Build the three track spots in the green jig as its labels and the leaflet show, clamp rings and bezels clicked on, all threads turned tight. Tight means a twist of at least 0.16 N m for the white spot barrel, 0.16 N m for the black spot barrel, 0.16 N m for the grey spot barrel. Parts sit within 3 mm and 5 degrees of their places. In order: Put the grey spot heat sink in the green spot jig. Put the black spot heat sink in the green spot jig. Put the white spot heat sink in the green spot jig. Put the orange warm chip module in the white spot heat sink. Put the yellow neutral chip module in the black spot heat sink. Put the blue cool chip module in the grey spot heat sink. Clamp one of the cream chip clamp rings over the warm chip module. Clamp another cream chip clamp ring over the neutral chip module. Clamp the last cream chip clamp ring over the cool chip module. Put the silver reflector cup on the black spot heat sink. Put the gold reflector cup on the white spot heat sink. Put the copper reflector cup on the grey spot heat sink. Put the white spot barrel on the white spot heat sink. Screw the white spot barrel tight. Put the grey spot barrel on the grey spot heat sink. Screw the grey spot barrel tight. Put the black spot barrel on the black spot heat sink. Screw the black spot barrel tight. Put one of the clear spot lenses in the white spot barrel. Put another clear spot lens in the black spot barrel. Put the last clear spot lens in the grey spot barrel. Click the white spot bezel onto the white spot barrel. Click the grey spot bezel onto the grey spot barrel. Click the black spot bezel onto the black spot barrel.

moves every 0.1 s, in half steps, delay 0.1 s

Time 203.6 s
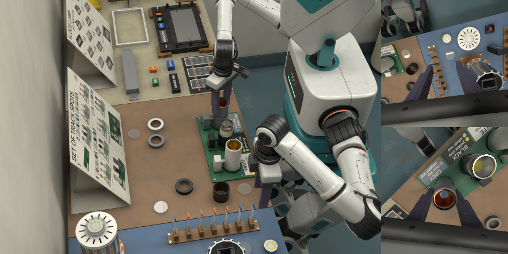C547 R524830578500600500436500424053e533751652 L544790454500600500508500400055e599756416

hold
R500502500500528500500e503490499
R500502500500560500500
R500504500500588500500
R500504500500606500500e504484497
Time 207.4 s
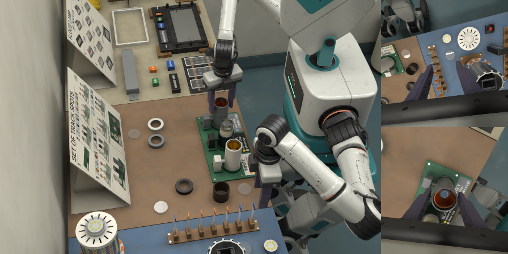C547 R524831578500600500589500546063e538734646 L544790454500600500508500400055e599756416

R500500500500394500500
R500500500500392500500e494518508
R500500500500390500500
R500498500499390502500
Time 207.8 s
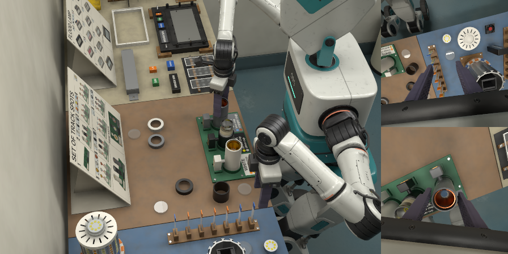C547 R524830578500600500529500596063e536739648 L544790454500600500508500400055e599756416

R500500500500390500500e495518506
R500500500500390500500
R501500498500390500500
R500500500500392500500e496516504
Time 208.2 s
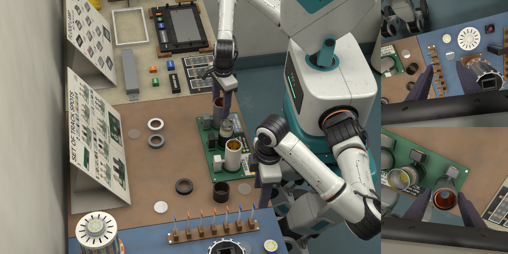C547 R524830578500600500449500586063e535743650 L544790454500600500508500400055e599757416

R500500500500392500500
R500500500500390500500
R500500500500390500500e497514505
R500500500500390500500
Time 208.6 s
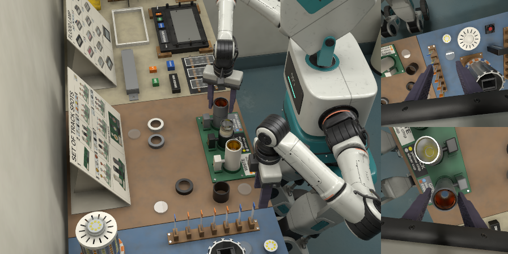C547 R524830578500600500402500521063e534747651 L544790454500600500508500400055e599757416

R500500500500390500500
R500500500500390500500e496512503
R499500502500392500500
R500500500500392500500
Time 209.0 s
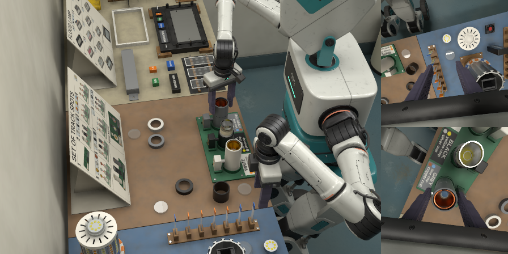C547 R524830578500600500419500442063e533750652 L544789454500600500508500400055e599756416

R500500500500390500500e497512501
R500500500502390501500
R500500500502390501500
R501500498500390500500e497510501
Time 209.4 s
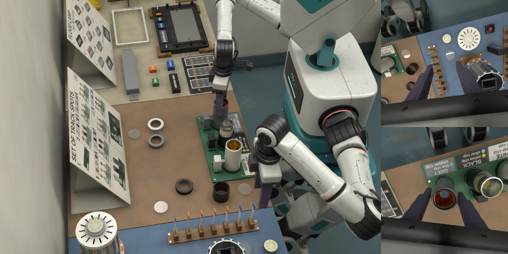C547 R524830578500600500498500400063e532754652 L544790454500600500508500400055e599756416

R500500500500390500500
R500500500500390500500
R500500500500392500500e498508499
R500500500500394500485
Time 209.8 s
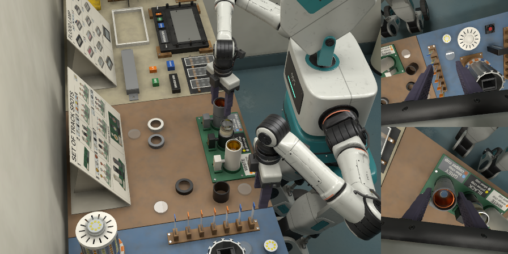C547 R524830578500600499564500423063e532756653 L544790454500600500508500400055e599756416

R500500500502428501500
R499500502502472501500
R500500500500494500500
hold
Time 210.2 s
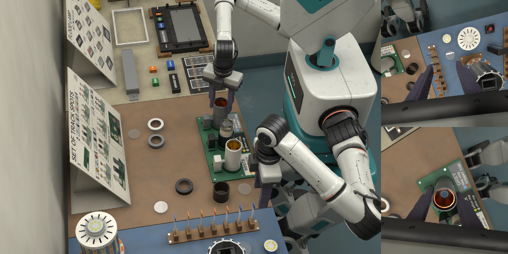C547 R524830578500600500590500457054e531757653 L544790454500600500508500400055e599756416

hold
R500500500500502500493
R500500500500522500504
R500500500500550500500
R500500500500580500500
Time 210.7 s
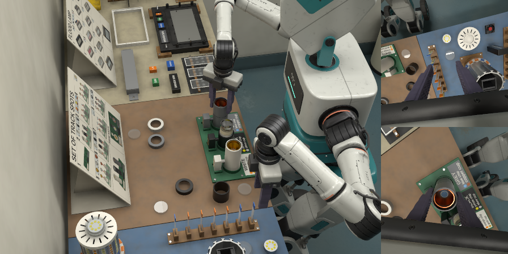C547 R524830578500600500585500447054e531757653 L544790454500600500508500400055e599756416

R500502500500600500500e504486502
R500502500500608500500
R500502500500612500500
R500502500500612500500e504486502
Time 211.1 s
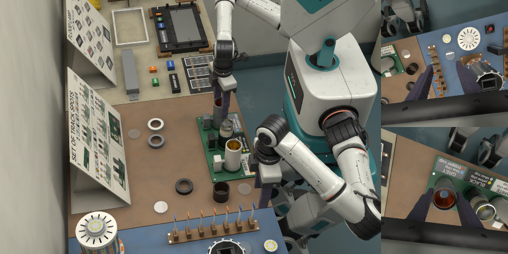C547 R524830578500600500526500403054e532755652 L544790454500600500508500400055e599757416

R500502500499612502500
R500502500499612502500
R500502500500610500500e503488499
R500502500500610500500
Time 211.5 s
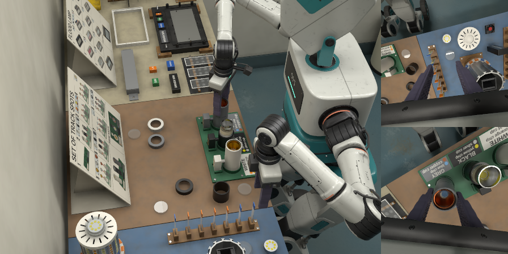C547 R524830578500600500445500416054e532752652 L544790454500600500508500400055e599756416

R500502500500612500500
R500502500500612500500e504484500
R500502500500612500500
R500502500500612500500
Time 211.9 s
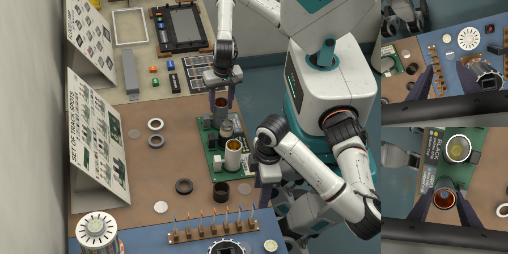C547 R524830578500600500401500484054e533749651 L544790454500600500508500400055e599756416

R500502500500612500500e505482498
R500502500500612500500
R500502500500612500500
R500502500500612500500
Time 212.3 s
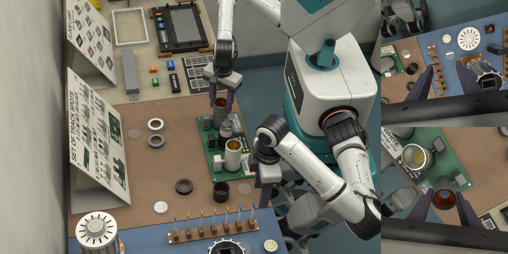C547 R524830578500600500423500563054e534746651 L544790454500600500508500400055e599757416

R500502500500610500500e505480494
R500502500500610500500
R500502500500612500500
R500502500500612500500e506478492
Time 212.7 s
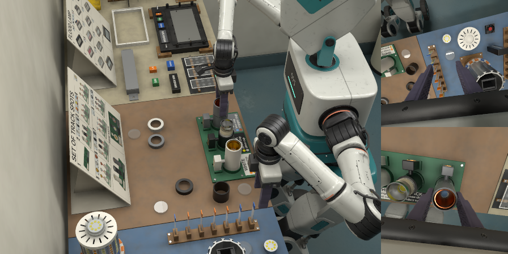C547 R524830578500600500506500600054e535741649 L544790454500600500508500400055e599756416

R500504500500612500500
R500504500500612500500
R500504500500612500500
R500504500500612500500e509474487
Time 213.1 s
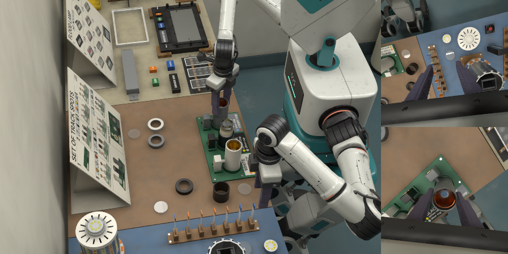C547 R524830578500600500578500562054e537737648 L544790454500600500508500400055e599756416

R500504500500608500500
R500504500500574500500
R500504500500530500500
hold
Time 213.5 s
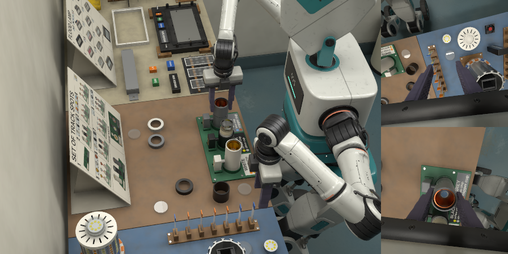C547 R524830578500600500599500513054e538733646 L544790454500600500508500400055e599757416

hold
R500500500500500500500
hold
hold
hold
R500500500500500500510
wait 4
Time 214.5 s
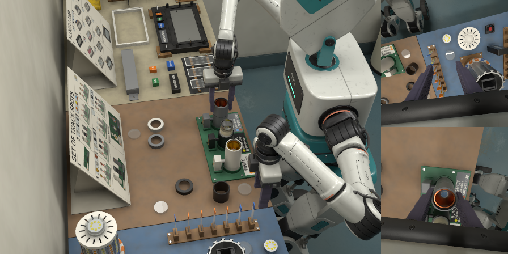C547 R524830578500600500599500512062e538733646 L544790454500600500508500400055e599757416

hold
R500500500500492500500
R500502500500468500500
R500502500500440500500
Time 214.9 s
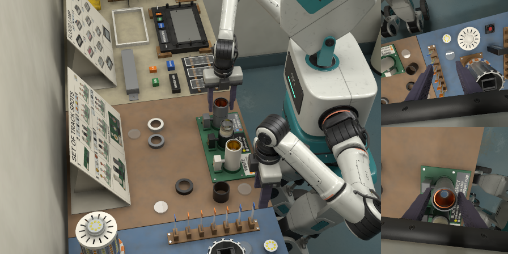C547 R524830578500600500599500514064e538733646 L544790454500600500508500400055e599757416

R500502500500414500500
R500500500500398500500
R500500500500390500500e494520508
R500500500500388500500
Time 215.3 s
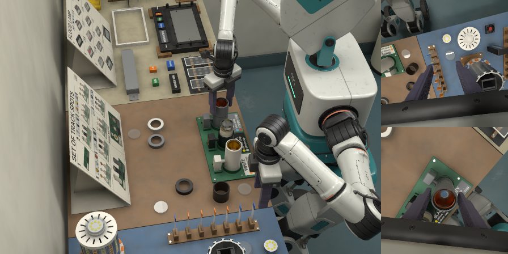C547 R524830578500600500574500568064e537737648 L544790454500600500508500400055e599757416

R500500500500388500500
R500500500500388500500e494518508
R500500500500388500500
R500500500500388500500
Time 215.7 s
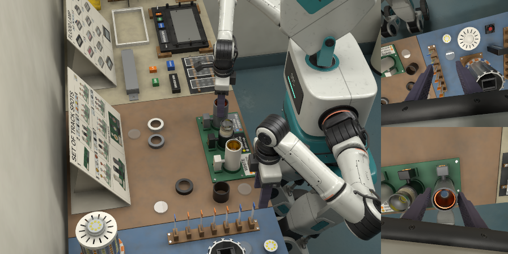C547 R524830578500600500488500599064e535743650 L544789454500600500508500400055e599756416

R500500500500388500500e496516507
R500500500500390500500
R500500500500390500500
R500500500500388500500e496516504
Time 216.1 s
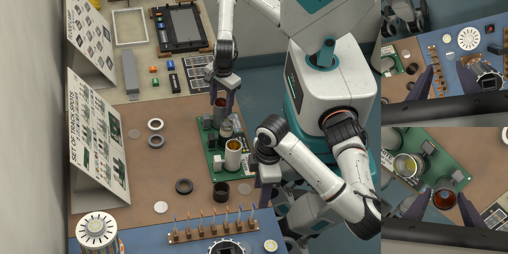C547 R524830578500600500425500566064e534746651 L544790454500600500508500400055e599757416

R500500500500388500500
R500500500500388500500
R500500500500388500500e498512504
R500500500500388500500
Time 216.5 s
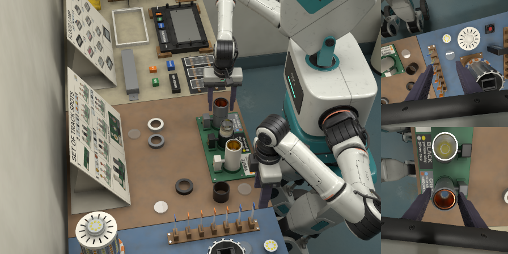C547 R524830578500600500401500488064e533750652 L544790454500600500508500400055e599757416

R500500500500388500500
R500500500500390500500e496514503
R500500500500390500500
R500500500500388500500e499506502
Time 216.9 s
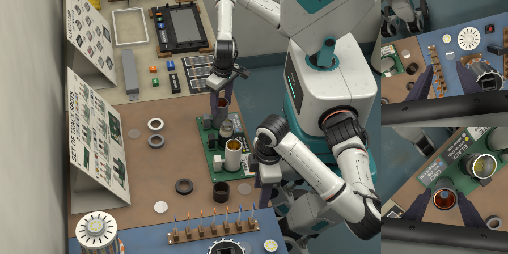C547 R524830578500600500443500418064e533752652 L544789454500600500508500400055e599757416

R500502500500388500500
R500500500502388501500
R500500500502388501500
R500500500500388500500e498508499
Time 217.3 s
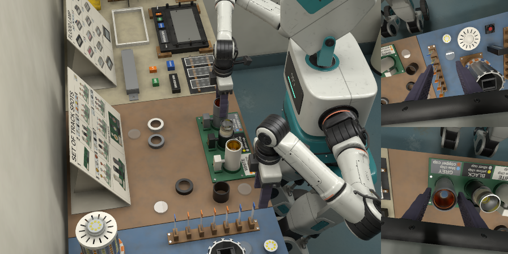C547 R524830578500600500533500406064e532756653 L544790454500600500508500400055e599757416

R500500500500388500500
R500500500500400500485
R500500500500440500500
R500500500500480500500
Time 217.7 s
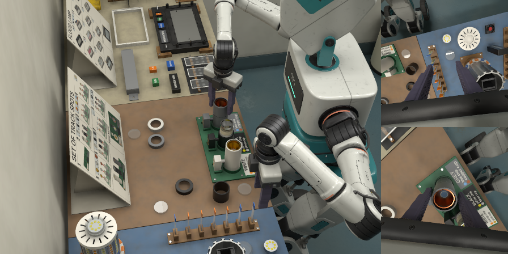C547 R524830578500600500589500455063e531758653 L544790454500600500508500400055e599757416

hold
R500500500500506500500
R500500500500530500493
R500500500500560500504e501492498
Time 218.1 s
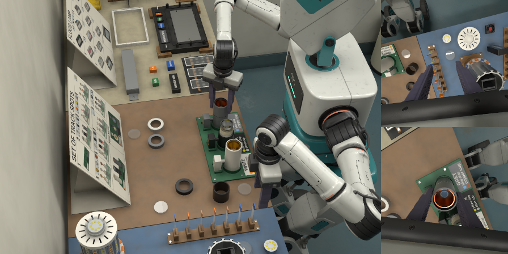C547 R524830578500600500589500454054e531758653 L544790454500600500508500400055e599757416

R500502500500586500500
R500502500500602500500e502486496
R500502500500610500500
R500502500500612500500
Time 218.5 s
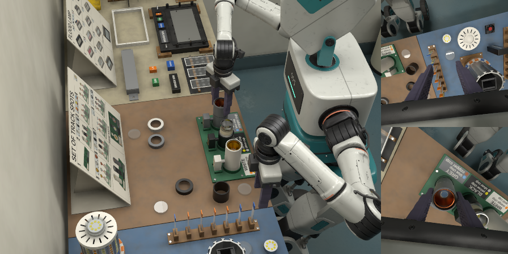C547 R524830578500600500550500414054e532756653 L544790454500600500508500400055e599756416

R500502500500612500500e502486496
R500502500500612500500
R500502500500612500500
R500502500498612499500e504488497
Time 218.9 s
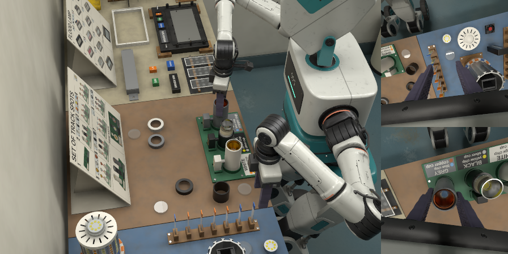C547 R524830578500600500469500405054e532753652 L544790454500600500508500400055e599756416

R500502500498612499500
R500502500500610500500
R501504498500610500500e503484495
R500502500498612499500
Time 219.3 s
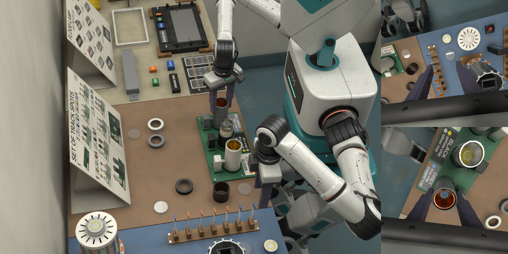C547 R524830578500600500405500469054e533749651 L544790454500600500508500400055e599757416

R500502500498612499500
R500504500500612500500e504484497
R501504498500612500500
R500504500500612500500
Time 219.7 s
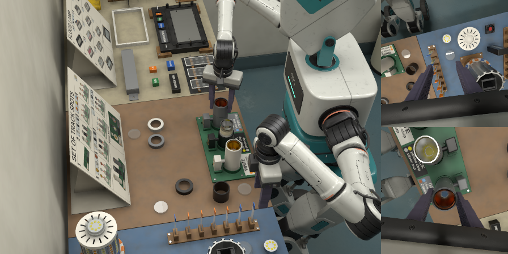C547 R524830578500600500409500541054e534747651 L544789454500600500508500400055e599757416

R500504500498612499500e506484496
R500504500499612502500
R500504500500612500500
R500504500500610500500
